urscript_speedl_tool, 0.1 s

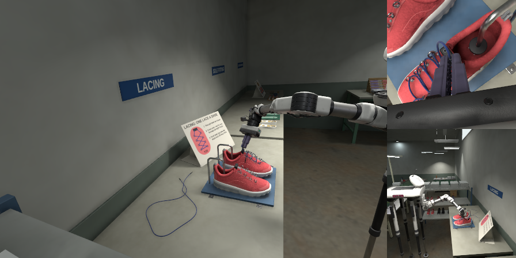R 253 474 1042, -48 77 -41, -65 0 76, 4. Base. Camera 639, -3 32 95, 100 9 0

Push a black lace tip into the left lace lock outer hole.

speedl(in_tool([0.002, 0.000, 0.000, 0.00, -0.18, 0.01]), a=5)
rq_move(255)
set_base([0.000, 0.000, 0.00])
